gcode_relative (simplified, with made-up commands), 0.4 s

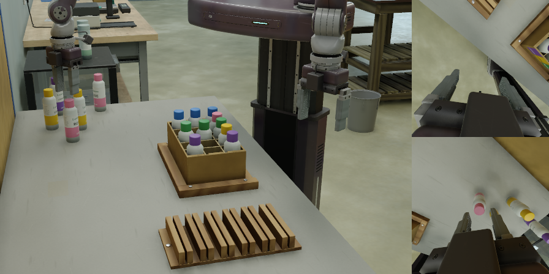R 408 -425 164, 1 0 -100, 14 -99 0, 47. L 264 319 196, 1 0 -100, -15 -99 0, 94. Base. Camera 1350 852 625, -72 -58 -37, -63 78 0

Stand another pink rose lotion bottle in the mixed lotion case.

T1 G91 G1 X-1.4 Y2.7 Z-14.9 A-0.3 B0.4 C0.0 S46.6
